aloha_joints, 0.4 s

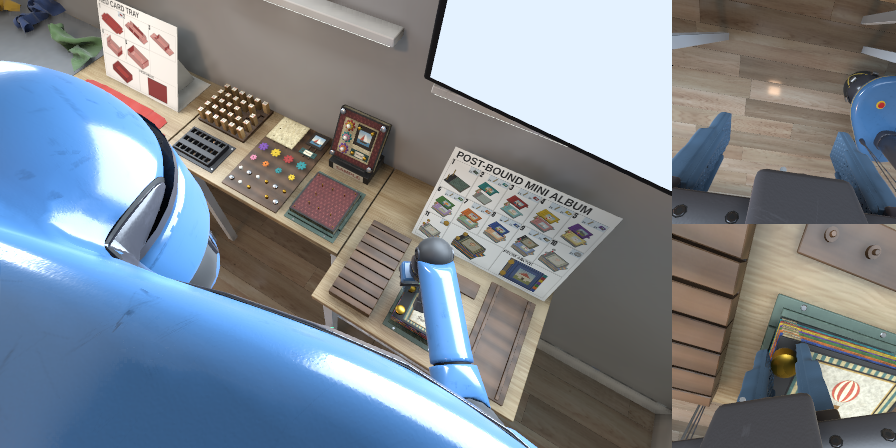R joints -33 8 81 0 -89 2, 424 5 77, 0 0 -100, 51 -86 0, 24. L joints 70 27 76 0 -103 -70, 259 698 200, 0 0 -100, 0 -100 0, 94. Torso joints 831. Base. Camera 86 35 938, 40 25 -88, 54 -84 0
[1.218, 0.467, 1.332, 0.000, -1.800, -1.217, 1.00, -0.571, 0.148, 1.411, 0.002, -1.556, 0.041, 0.25, 0.831, 0.000, 0.000, 0.000]

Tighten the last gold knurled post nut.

[1.218, 0.467, 1.333, 0.000, -1.800, -1.218, 1.00, -0.575, 0.146, 1.413, -0.002, -1.561, 0.882, 0.00, 0.831, 0.000, 0.000, 0.000]
